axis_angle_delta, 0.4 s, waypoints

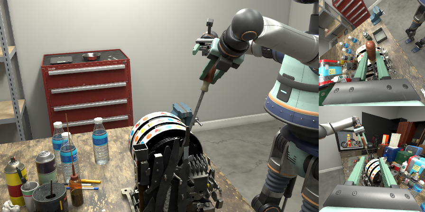R 476 -34 1303, 52 85 -4, 85 -52 -1, 44. L 575 242 1292, 6 -71 -70, -88 29 -37, 22. Camera 941 1044 1540, -25 -90 -35, -96 28 -2

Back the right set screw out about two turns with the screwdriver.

right position: 0.0 0.0 0.0
left position: 0.5 0.0 -0.7; rotation: 0.70 -0.02 0.71 0.3; gripper: 0.0
